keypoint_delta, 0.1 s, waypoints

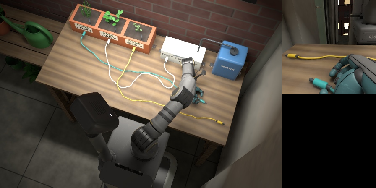R 313 1706 659, 65 68 -34, -50 4 -87, 17, tips 14 18 90, 14 60 91, 6 36 63. Base. Camera 2570, -1 93 38, 100 1 0

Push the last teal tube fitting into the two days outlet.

R506512497501500503496500496t500499501i500500500m500500500 B500499500
